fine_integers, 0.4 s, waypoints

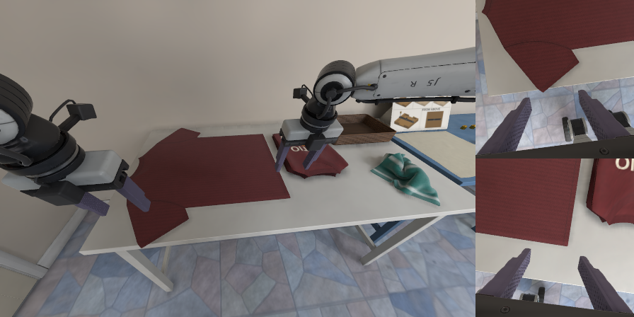R 490 -230 1001, 21 -1 -98, -2 -100 0, 81. L 391 213 1022, 21 -1 -98, -3 -100 1, 80. Base. Head -8 40. Camera 154 -12 1335, 76 -11 -64, -14 -99 0
48962,-23045,100120,31197,-356,3332,8069,39073,21269,102247,31144,-417,3319,8004,0,0,0,-1410,6991

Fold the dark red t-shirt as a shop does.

50537,-23519,95447,31064,-481,4347,7179,40804,22635,96841,31058,-496,4313,7246,2,0,2,-1404,7010
